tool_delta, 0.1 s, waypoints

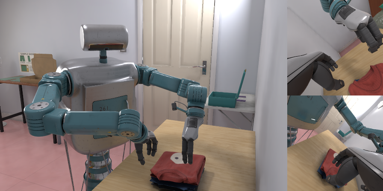R 9 425 813, 8 99 15, 49 -17 85, 41, tips 15 19 125, 21 75 125, 4 75 125. L 154 411 790, 1 100 3, 27 -3 96, 42, tips 15 -19 125, 21 -76 125, 4 -75 126. Base. Camera 580, 0 24 97, 100 0 0

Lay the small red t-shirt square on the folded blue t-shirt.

R502497479500498511508t500497500i499503500m500503500 L496523471500500499509t500503500i500497500m500497500 B500500500
